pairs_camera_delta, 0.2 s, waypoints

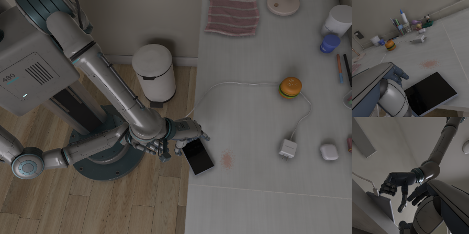R -38 100 795, 86 46 -25, -6 -39 -92, 46, tips 14 17 122, 21 78 123, 4 78 123, -13 79 120, -28 80 107. L 58 93 763, 19 56 81, -89 44 -9, 58, tips 15 5 122, 15 -99 120, 6 -36 87, -8 -31 78, -18 -32 70. Camera 766, -8 -41 -91

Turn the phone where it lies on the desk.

R: position x=+0 y=+0 z=+0 rotation rx=+0.1 ry=-0.2 rz=-0.3 grip=-1 thumb thumb_x=+0 thumb_y=+0 thumb_z=+0 index index_x=+1 index_y=+1 index_z=+0 middle middle_x=+0 middle_y=+0 middle_z=+0 ring ring_x=+0 ring_y=+0 ring_z=-1 little little_x=+0 little_y=+0 little_z=+0 | L: position x=+0 y=+7 z=+11 rotation rx=+0.0 ry=+0.0 rz=+0.0 grip=-1 thumb thumb_x=+0 thumb_y=-1 thumb_z=+0 index index_x=+0 index_y=+0 index_z=+0 middle middle_x=+0 middle_y=+0 middle_z=-1 ring ring_x=+0 ring_y=+0 ring_z=-1 little little_x=+0 little_y=+0 little_z=+0
